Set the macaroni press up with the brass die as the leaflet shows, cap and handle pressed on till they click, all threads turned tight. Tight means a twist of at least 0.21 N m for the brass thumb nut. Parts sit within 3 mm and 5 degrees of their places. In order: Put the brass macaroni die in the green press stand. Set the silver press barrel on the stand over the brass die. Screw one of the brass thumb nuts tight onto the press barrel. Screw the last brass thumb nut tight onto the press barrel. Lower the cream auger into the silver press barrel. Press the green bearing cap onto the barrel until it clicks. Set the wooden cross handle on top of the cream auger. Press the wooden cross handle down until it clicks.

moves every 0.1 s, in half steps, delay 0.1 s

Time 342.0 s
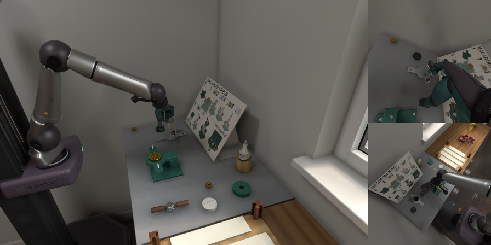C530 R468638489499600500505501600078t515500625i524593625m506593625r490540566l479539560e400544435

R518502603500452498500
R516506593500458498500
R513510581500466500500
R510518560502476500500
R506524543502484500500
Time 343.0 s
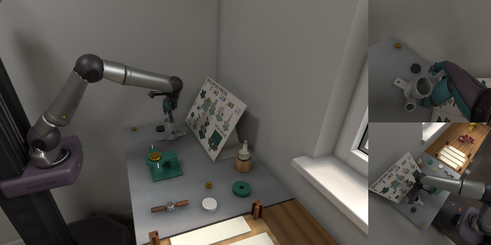C530 R473642512500600500471500596078t515500625i524593625m506593625r490540566l479539560e415555444

R499506498
R499514498
R497526497
R499536498t500504500i500495500m500495500
R499542498
R499542498t500504500m500495500
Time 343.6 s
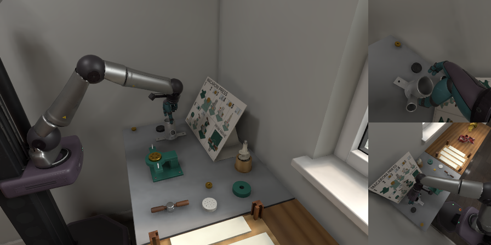C530 R473646512500600500471500596074t515502625i524591625m506591625r490540566l479539560e417557444

R499530498t500504500m500498500
Rt501513500i499494500m500494499r500500498l500500498
R499506498t500504500i500498500m500498500r500500501l500501500
Rt500511500i500493500m500493500r500501498l500501498
Rt500498500i500491500m500491501r500500501l500500501
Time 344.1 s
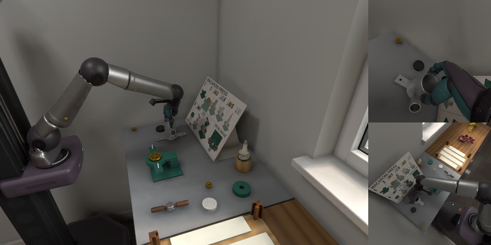C530 R473651512500600500471500596059t515511625i523585625m506585625r490540565l479539559e419559444

Ri500488500m500488500r500500501
Rt500506500i500498500m500498500r500500501
Rt501522497i499498499m500498498r500501498l500500498
Rt502535494i499494499m500494498r500500497l501500497
Ri499490499m500490497r500500497
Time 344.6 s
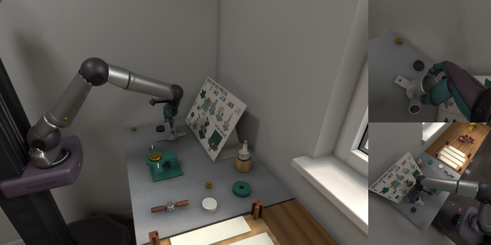C530 R473651512500600500471500596054t515513625i524581625m506581625r490541564l478539558e419559444

Rt502529494i499483498m500483497r500500497l501501497
Rm500483496r500500497
Rl500500498
Rr500500497l500500498
hold
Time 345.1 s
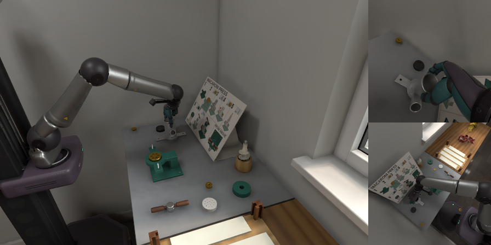C530 R473651512500600500471500596052t515514625i524581626m506581625r490540560l479540554e419559444

Rt502530493r500501497l500501498
hold
hold
Rr500501499l500501499
R499498498
hold
Rr499501499
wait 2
R499476496500504500500
R498454493500512500500
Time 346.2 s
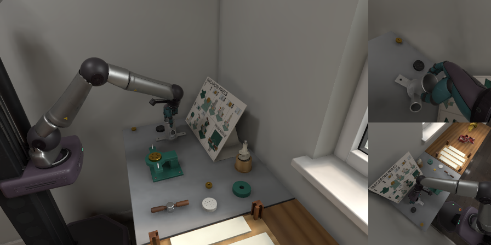C530 R473651512500600500471500596052t515514625i524581626m506581625r490542556l478542551e419559444

R496432484500524500500
R492418473500536500500e437442489
R492420459500546500500
R490424448500550500500
R488434439500550500500
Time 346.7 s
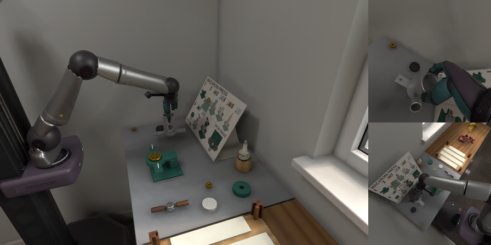C530 R472640509499600500487500599052t515514625i524581626m506581625r490542556l478542551e410550442

R486442433500550500500
R485448428500550500500
R484454424500552500500
R484460422500552500500
R483464420500552500500
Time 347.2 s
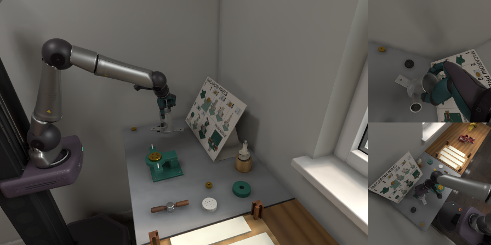C530 R470629496499600500522500598052t515514625i524581626m506581625r490542556l478542551e393540438

R483468418500550500500
R484470416500550500500
R484474416500550500500
R482476415498550500500
R482480415498550500500
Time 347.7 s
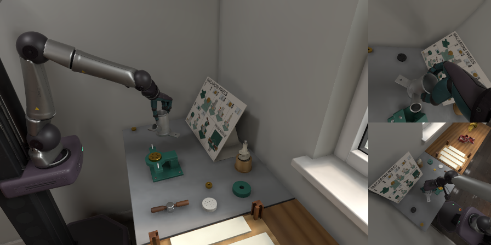C530 R467623478499600501557500582052t515514625i524581626m506581625r490542556l478542551e374533436

R482482415498552500500
R482484415500552500500
R482486413500552500500
R482488413500550500500
R482492413500550500500
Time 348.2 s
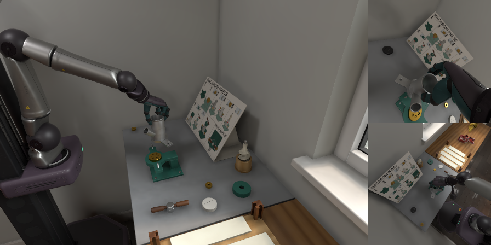C530 R464621464500600500580500560052t515514625i524581626m506581625r490542556l478542551e364532437

R481496417500546500500
R484502422498542500500
R487510437498532500500
R491518452498520500500
R493516471
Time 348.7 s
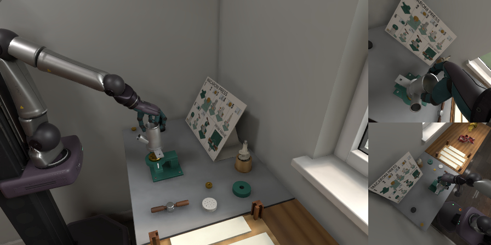C530 R460621447500600500595500532052t515514625i524581626m506581625r490542556l478542551e356531437

R496510484500504500500
hold
hold
hold
hold
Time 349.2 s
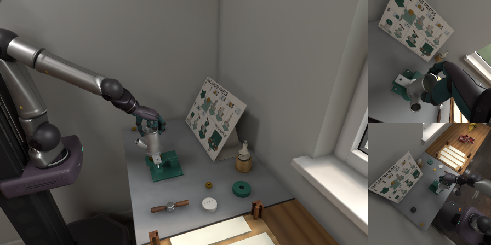C530 R460623445500600500596500529052t515514625i524581626m506581625r490542556l478542551e356531437

hold
hold
R500498502
hold
hold
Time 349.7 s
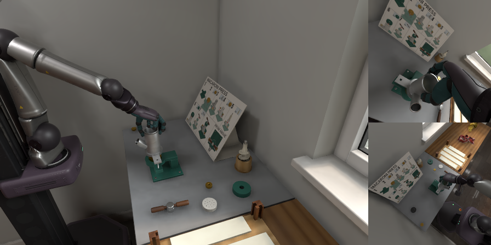C530 R460623445500600500596500529052t515514625i524581626m506581625r490542556l478542551e356531437

hold
hold
R498498500
R498502501500502498500
R498506501
R498508501
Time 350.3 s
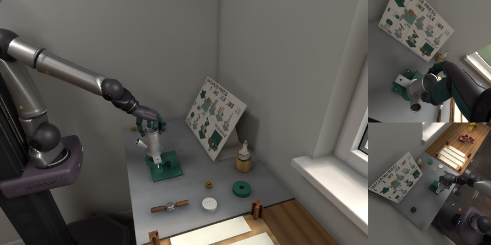C530 R460624445500600500596500529052t515514625i524581626m506581625r490542556l478542551e356531437

R498510500
R498512500
R498512500
R498514500
R498514500
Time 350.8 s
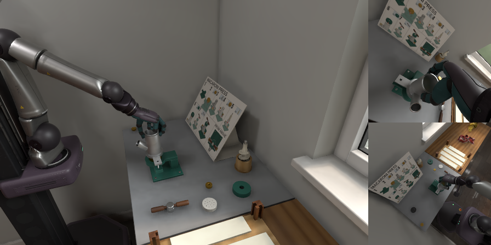C530 R460627445501600500596499528052t515514625i524581626m506581625r490542556l478542551e357531437

R499514498
R499512498
R499512498
R499512498
R499512498
